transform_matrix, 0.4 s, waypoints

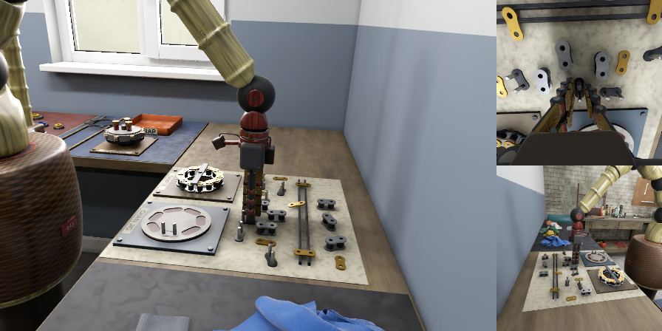R 653 48 832, 0 0 -100, 4 -100 0, 18. Base. Camera 749 -735 1261, -13 92 -37, 99 15 4
matrix: 0.999 0.039 0.000 0.653 0.039 -0.999 -0.005 0.048 0.000 0.005 -1.000 0.832; gripper: 0.018
base: 0.000 0.000 0.000

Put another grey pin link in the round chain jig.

matrix: 0.999 0.038 0.006 0.653 0.038 -0.999 -0.001 0.048 0.006 0.001 -1.000 0.825
